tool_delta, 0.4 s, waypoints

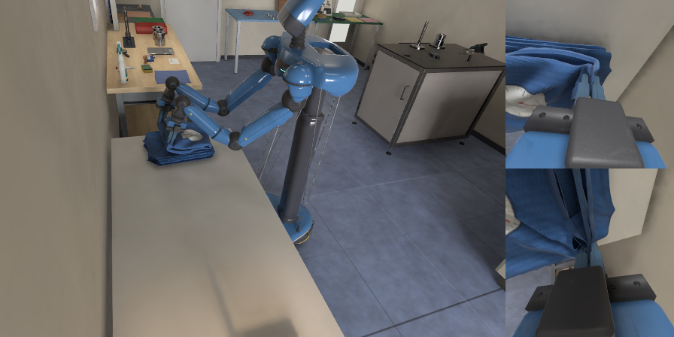R -425 917 1608, -31 95 -11, -86 -32 -39, 8. L -336 918 1412, -32 95 -4, -86 -31 -40, 8. Base. Camera 1061, 6 60 80, 99 -10 0

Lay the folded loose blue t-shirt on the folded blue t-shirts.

R500506523512502500497 L502508521513500500497 B500500500
